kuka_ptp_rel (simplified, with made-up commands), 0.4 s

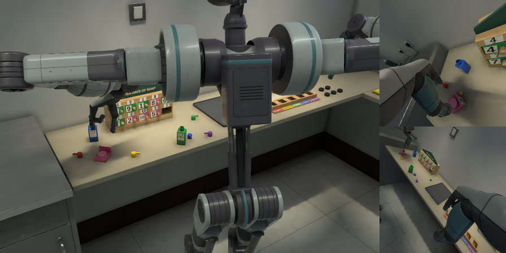R joints 87 116 -72 125 123 -56 -47, 386 -512 325, -1 0 -100, 67 74 0, 44, tips 21 13 153, 21 102 155, 9 54 93. L joints 92 87 -102 142 43 -105 122, 366 462 133, -21 8 -97, -39 -92 0, 44, tips 21 -14 153, 21 -102 155, 8 -54 93. Torso joints 509. Camera -1004 349 897, 85 -16 -49, -18 -98 2

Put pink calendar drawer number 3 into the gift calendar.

R: PTP_REL {A1 -0.01, A2 -0.04, A3 0.04, A4 0.01, A5 -0.03, A6 0.00, A7 0.06}
R: GRIP(44.6)
L: PTP_REL {A1 -1.77, A2 -0.88, A3 -0.75, A4 -1.11, A5 -1.65, A6 1.27, A7 1.09}
L: GRIP(43.7)
